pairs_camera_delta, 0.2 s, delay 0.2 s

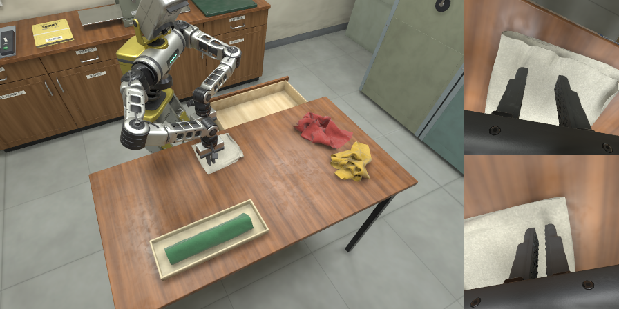R -93 31 1288, -1 65 76, -86 38 -33, 10. L -128 -95 1355, -1 72 69, 81 -40 43, 33. Base. Camera 1845, 1 -65 -76

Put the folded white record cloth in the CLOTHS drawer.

R: position x=+0 y=+0 z=+0 | L: position x=+28 y=-36 z=+11 rotation rx=-5.2 ry=-9.7 rz=-4.8 grip=+4 | base forward=+0 left=+0 turn_left=+0.0
